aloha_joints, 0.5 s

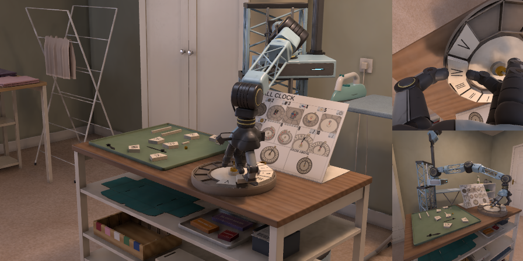R joints 6 81 -41 42 42 70 135, 921 -299 62, -4 0 -100, -98 -20 4, 36, tips 0 -31 158, 30 114 166, 0 28 160, -30 106 170. Torso joints 621. Base. Camera 2711 -592 708, -96 7 -26, 7 100 0
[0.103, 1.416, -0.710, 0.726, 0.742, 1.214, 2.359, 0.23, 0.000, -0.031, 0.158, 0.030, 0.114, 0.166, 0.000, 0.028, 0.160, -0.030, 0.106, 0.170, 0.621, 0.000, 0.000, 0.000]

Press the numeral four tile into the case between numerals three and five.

[0.112, 1.447, -0.704, 0.695, 0.743, 1.207, 2.379, 0.14, 0.000, -0.029, 0.157, 0.030, 0.110, 0.168, 0.000, 0.025, 0.159, -0.030, 0.110, 0.168, 0.621, 0.000, 0.000, 0.000]
